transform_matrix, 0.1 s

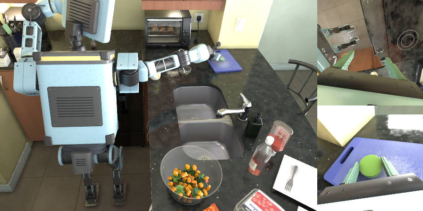R 555 -887 947, 53 -67 -52, -79 -62 -1, 63. L 400 -42 1199, 0 -1 -100, 88 -47 1, 90. Camera -1004 -331 1865, 75 -6 -66, -5 -100 2
right matrix: 0.319 -0.787 0.528 0.555 -0.414 -0.617 -0.670 -0.887 0.852 -0.005 -0.523 0.947; gripper: 0.063
left matrix: 0.466 0.885 -0.001 0.400 0.885 -0.466 -0.012 -0.042 -0.011 0.005 -1.000 1.199; gripper: 0.090

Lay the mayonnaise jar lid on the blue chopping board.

right matrix: 0.321 -0.787 0.527 0.555 -0.414 -0.617 -0.669 -0.887 0.852 -0.004 -0.524 0.941; gripper: 0.058
